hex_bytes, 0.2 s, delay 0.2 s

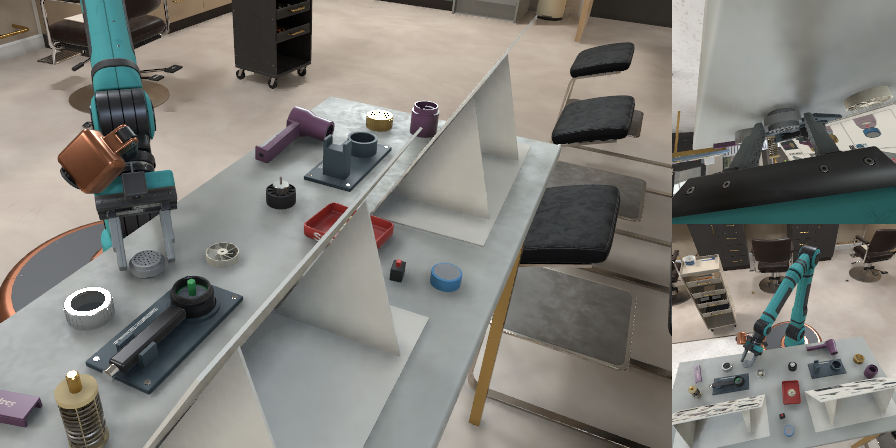R -249 515 708, 27 63 -73, 94 0 34, 55. Camera 537, 2 54 84, 100 -4 0

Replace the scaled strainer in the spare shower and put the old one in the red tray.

79E8027B18038097FDA88
